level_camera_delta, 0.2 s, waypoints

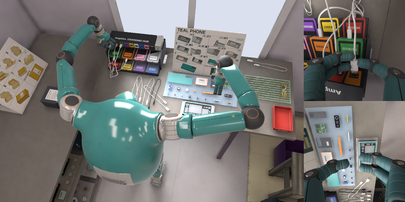R 256 1154 674, -1 100 -1, -21 -1 -98, 18, tips 0 -18 129, 12 17 130, -12 17 131. L -392 1209 1065, 20 98 -2, -94 20 26, 7, tips 0 14 129, 12 -8 130, -12 -13 131. Base. Camera 1348, -8 88 47, 100 9 0

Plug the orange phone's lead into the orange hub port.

R500500500500500500501t500500500i500500500m500500500 L503500507500500499493t500488493i500510494m500511494 B500500500
